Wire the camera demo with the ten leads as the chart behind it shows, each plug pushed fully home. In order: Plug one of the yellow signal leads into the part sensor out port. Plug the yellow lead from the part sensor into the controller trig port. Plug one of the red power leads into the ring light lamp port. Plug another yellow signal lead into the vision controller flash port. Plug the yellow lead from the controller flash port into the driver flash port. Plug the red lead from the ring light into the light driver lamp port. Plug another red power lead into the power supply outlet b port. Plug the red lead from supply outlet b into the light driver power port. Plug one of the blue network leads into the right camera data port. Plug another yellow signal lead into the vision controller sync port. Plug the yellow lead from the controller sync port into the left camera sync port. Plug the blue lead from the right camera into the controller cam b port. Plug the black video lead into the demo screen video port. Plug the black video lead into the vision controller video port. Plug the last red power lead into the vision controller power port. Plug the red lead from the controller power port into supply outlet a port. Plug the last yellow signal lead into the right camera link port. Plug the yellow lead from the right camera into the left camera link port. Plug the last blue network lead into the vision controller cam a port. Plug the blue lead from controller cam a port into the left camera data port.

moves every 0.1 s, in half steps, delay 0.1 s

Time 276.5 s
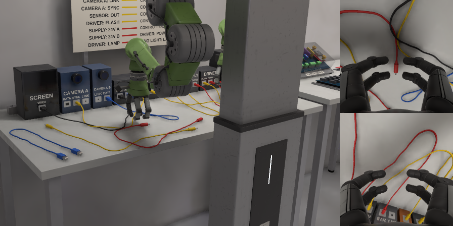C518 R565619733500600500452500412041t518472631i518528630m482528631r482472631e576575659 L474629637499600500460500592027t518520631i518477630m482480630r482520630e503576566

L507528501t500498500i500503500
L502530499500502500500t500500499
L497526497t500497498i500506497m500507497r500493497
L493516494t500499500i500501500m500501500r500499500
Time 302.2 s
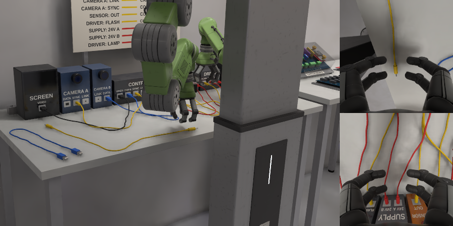C518 R542619736500600500416500445040t519472630i518528631m482528630r482472631e567578667 L514627627500600500462500592036t519526631i518474631m482474631r482526631e495583555

L501520493502488499500t500498500i500505500m500505500r500495500
L501524493502488499500t500498500i500505500m500505500r500495500
L501524493500488500500t500497500i500505500m500505500r500495500
L500524496500492500500t500496500i500505500m500505500r500495500
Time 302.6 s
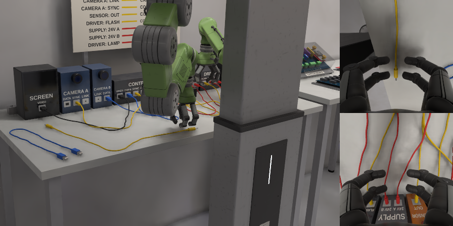C518 R542619736500600500416499445040t519472630i518528631m482528630r482472631e567578667 L515632626501600500454500589026t519522631i518480631m482480631r482520631e495586553

L501524497500496500500t500496499i500505500m500505500r500495500
L501520497t500496499i500505500m500505500r500495500
L501516497t500496500i500505500m500505500r500495500
L501508497t500496500i500505500m500505500r500495500
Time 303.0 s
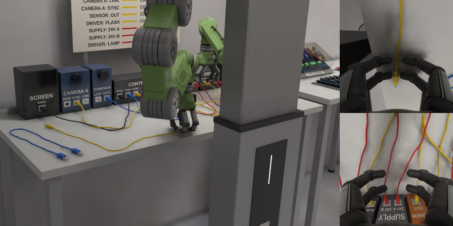C518 R542619736500600500416500445040t519472630i518528631m482528630r482472631e567578667 L515637625500600500451500587016t519518630i518486631m482486631r482514631e495588552

Lt500496500i500505500m500505500r500495500
Lt500496500i500505500m500505500r500495500
Lt500496500i500505500m500500499r500500499
Lt500495500i500504500m500500499r500500499
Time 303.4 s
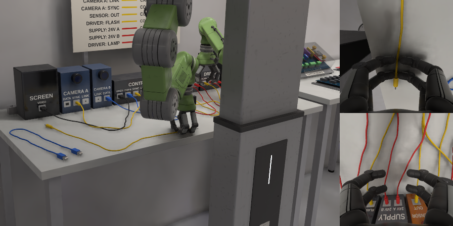C518 R542619736500600500416500445040t519472630i518528631m482528630r482472631e567578667 L515638625500600500451500587005t519513631i518492631m482490631r482510631e494589552

Lt500495500i500505500
Lt500495500i500505500
Lt500495499i500506499
Lt500497497i500505496m500504498r500496498
